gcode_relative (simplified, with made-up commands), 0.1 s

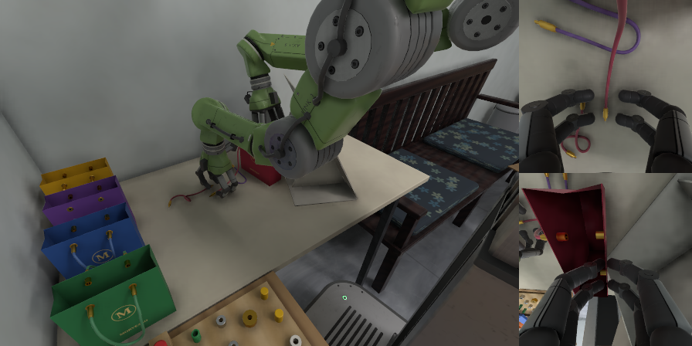R 467 -8 142, -31 1 -95, -2 -100 0, 1, tips 18 -7 147, 18 10 147, -18 10 147, -18 -10 147. L 517 178 9, 7 1 -100, -99 -14 -7, 30, tips 19 24 131, 18 -22 130, -18 -22 130, -18 22 130. Base. Camera -17 477 509, 60 -54 -59, -67 -74 -2

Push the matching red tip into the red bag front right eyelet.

T1 G91 G1 X0.0 Y0.0 Z0.0 A0.0 B0.0 C0.0 S0.0
T1 M100 (thumb) 0.0 -1.4 0.2
T1 M100 (index) 0.0 -1.6 0.1
T1 M100 (middle) 0.0 3.4 0.2
T1 M100 (ring) 0.0 1.6 0.1
T2 G91 G1 X-0.2 Y-0.2 Z-2.4 A0.0 B0.0 C0.0 S23.3
T2 M100 (thumb) 0.0 -2.0 0.0
T2 M100 (index) 0.0 1.7 0.0
T2 M100 (middle) 0.0 1.7 0.0
T2 M100 (ring) 0.0 -1.7 0.0
